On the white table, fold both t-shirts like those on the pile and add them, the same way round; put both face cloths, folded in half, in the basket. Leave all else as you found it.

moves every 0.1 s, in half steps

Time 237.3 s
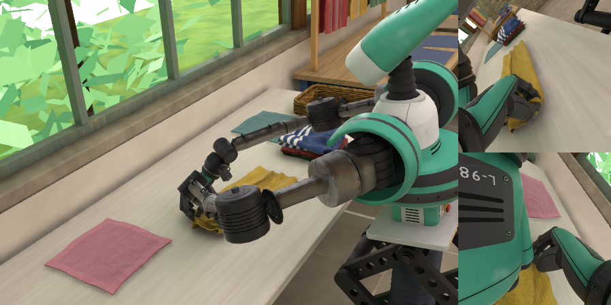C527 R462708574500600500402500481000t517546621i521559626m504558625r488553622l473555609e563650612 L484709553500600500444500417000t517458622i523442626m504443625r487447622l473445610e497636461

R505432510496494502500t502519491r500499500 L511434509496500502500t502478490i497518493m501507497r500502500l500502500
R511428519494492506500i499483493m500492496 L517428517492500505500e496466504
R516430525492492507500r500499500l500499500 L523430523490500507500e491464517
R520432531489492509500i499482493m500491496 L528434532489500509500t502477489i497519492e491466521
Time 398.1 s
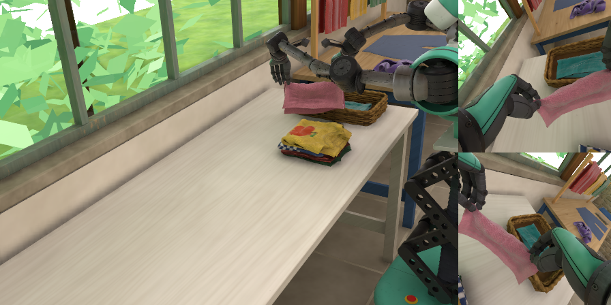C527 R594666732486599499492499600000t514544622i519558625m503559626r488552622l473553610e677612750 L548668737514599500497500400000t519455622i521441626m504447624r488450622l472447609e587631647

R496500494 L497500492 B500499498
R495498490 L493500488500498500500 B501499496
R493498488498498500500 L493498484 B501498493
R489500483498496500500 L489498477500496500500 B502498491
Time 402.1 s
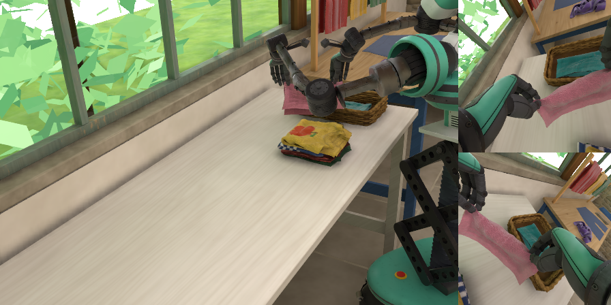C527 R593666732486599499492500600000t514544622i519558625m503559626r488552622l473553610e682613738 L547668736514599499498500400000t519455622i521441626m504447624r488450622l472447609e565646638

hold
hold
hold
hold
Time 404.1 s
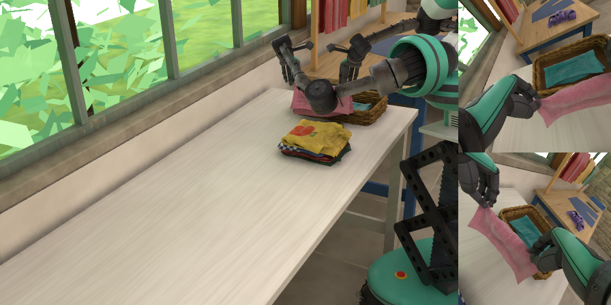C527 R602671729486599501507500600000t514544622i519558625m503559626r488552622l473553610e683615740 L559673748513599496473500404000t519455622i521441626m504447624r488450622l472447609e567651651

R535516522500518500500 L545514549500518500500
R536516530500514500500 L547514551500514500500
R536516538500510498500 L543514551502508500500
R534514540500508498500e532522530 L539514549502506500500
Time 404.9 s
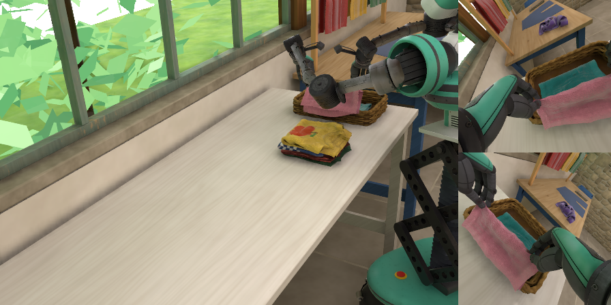C527 R615678745487599503523500597000t513544622i519558625m503560626r488552622l473553610e694620749 L575679768513599495463500407000t519455622i521441626m504447624r488450622l472447609e574654670

R529518542500510500500 L529520544
R527522542500510500500 L529524544500504500500
R527526542500510500500 L529526546502506502500
R526530538500510500500 L527528542502506500500
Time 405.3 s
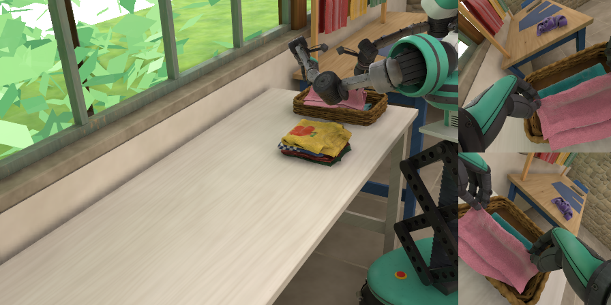C527 R621683753487599504529500596000t513544622i519558625m503560626r488552622l473553610e699622753 L581685777513599495460500408000t519455622i521441626m504447624r488450622l472448609e579654678

R520526529500508500500 L520526533500506500500
R513518521500506500500 L513518523
R507510510 L507508510
hold
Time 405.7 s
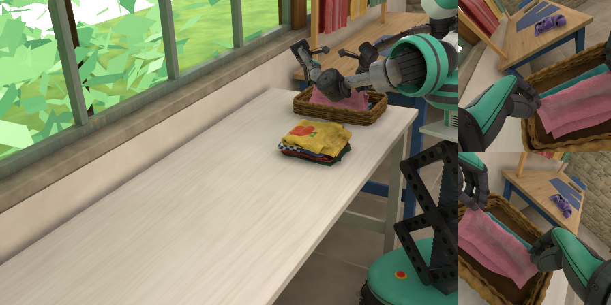C527 R624686757487599505533500594000t513544622i519558625m503560626r488552622l473553610e702624754 L584688781513599494458500409000t519455622i521441626m504447624r488450622l472448609e583653683

hold
hold
hold
R499496492 L497498490
R499496486500498500500 L493496482500496500500
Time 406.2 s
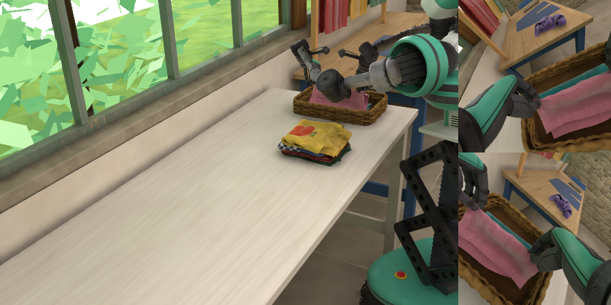C527 R624686757487599505533500594000t513544622i519558625m503560626r488552622l473553610e702624754 L584688780513599494458500409000t519455622i521441626m504447624r488450622l472448609e583654682

R501502486 L494496476500494500500
R504510494500498500500 L495500478500492500500
R508520504500498500500e504500502 L501510488
R509524513 L506520500
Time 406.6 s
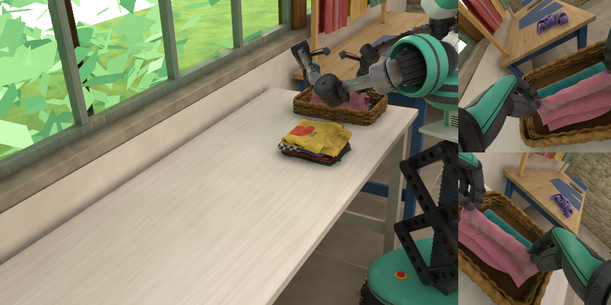C527 R624688755487599504531500595000t513544622i519558625m503560626r488552622l473553610e702624754 L582688776513599495462500407000t519455622i521441626m504447624r488450622l472448609e580656677

R511522517500498500500 L509524509500498500500
R513520519 L511526513
R513518521 L509524515500498500500
R511518521500498500500 L509522519
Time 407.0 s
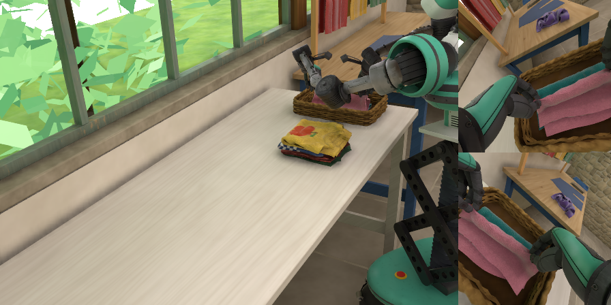C527 R626692759487599504530500595000t513544622i519558625m503560626r488552622l473553610e704625756 L584694779513599495463500407000t519455622i521441626m504447624r488450622l472448609e582658679

R511520519 L511520519
R513520519 L511522517500498500500
R513520517 L511522517
R511520517 L509522517
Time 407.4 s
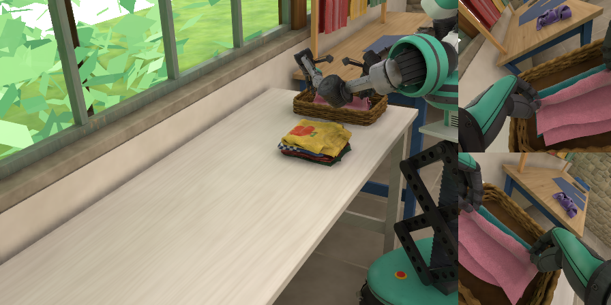C527 R629697763487599504529500596000t513544622i519558625m503560626r488552622l473553610e707627757 L587698782513599495464500407000t519455622i521441626m504447624r488450622l472448609e585658682

R509520517 L509522517
R509520517 L509522515
R509516513 L507518512
R507512508 L505512508
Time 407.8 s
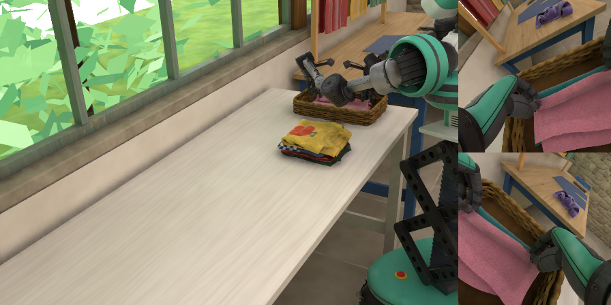C527 R631701766487599504529500596000t513544622i519558625m503560626r488552622l473553610e709629758 L588703785513599495464500407000t519455622i521441626m504447624r488450622l472448609e588659685

R504506504 L504506504502500500500
hold
L500498500
hold
hold
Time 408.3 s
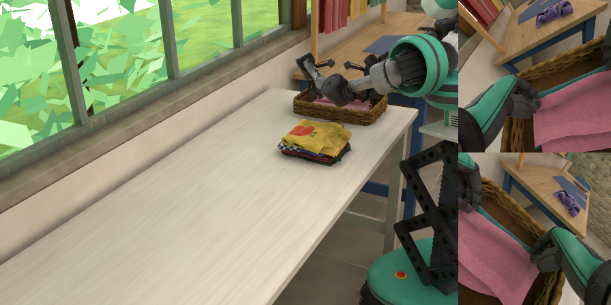C527 R631702767487599504529500596000t513544622i519558625m503560626r488552622l473553610e710630758 L589703786513599495464500407000t519455622i521441626m504447624r488450622l472448609e588659685

R498490498 L500490496
R496482494 L498480494
R495472488 L495470490
R493468486e494480498 L491464485e481488487
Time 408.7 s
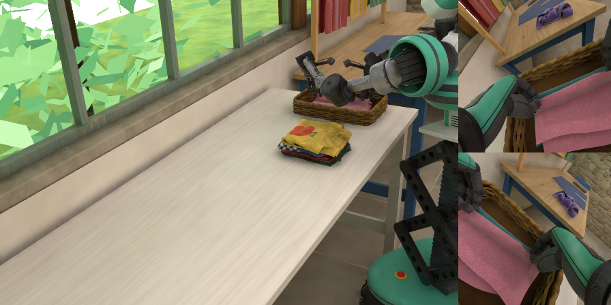C527 R630699766487599504529500596000t513544622i519558625m503560626r488552622l473553610e709628758 L588700785513599495464500407000t519455622i521441626m504447624r488450622l472448609e587658684

R491466483 L491462481
R491466483 L491464481
R489468479 L491464479
R489468479500498500500 L487464477498498500500
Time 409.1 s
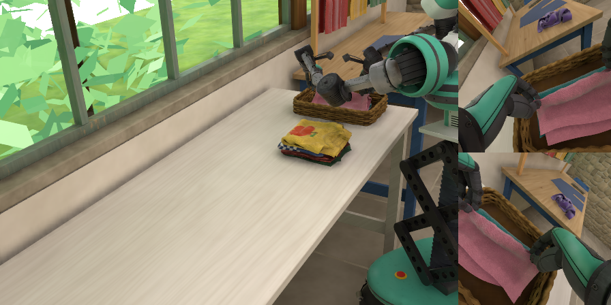C527 R628692762487599504529500596000t513544622i519558625m503560626r488552622l473553610e707625757 L586693781513599496464501407000t519455622i521441626m504447624r488450622l472448609e583657681

R489468479 L488466475
R489470479500498500500 L488468475500498500500
R488472475500498500500 L488470473500498500500
R488474473 L486472471
